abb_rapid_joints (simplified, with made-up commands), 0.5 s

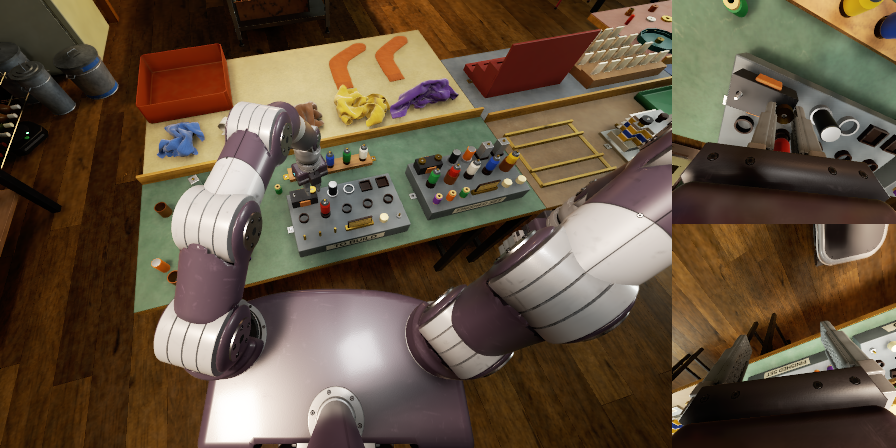R joints 53 15 24 112 0 28 -52, 263 -455 238, 1 -1 -100, 0 100 -1, 94. L joints -13 54 21 68 0 37 -138, 532 76 110, 0 0 -100, 47 -88 0, 23. Torso joints 804. Base. Head 0 62. Camera 7 -2 861, 47 0 -88, 0 -100 0
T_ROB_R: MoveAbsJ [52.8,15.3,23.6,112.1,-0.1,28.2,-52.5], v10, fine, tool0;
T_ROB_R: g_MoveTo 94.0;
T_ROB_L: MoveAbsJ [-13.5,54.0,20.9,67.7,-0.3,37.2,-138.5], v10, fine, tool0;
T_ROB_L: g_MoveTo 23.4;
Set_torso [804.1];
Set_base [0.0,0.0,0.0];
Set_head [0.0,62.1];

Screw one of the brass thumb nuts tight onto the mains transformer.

T_ROB_R: MoveAbsJ [52.8,15.4,23.6,112.0,-0.1,28.3,-52.5], v10, fine, tool0;
T_ROB_L: MoveAbsJ [-13.6,54.0,21.0,67.5,-0.2,37.3,-166.6], v10, fine, tool0;
T_ROB_L: g_MoveTo 0.0;
Set_base [0.1,0.0,0.0];
Set_head [-0.1,62.1];
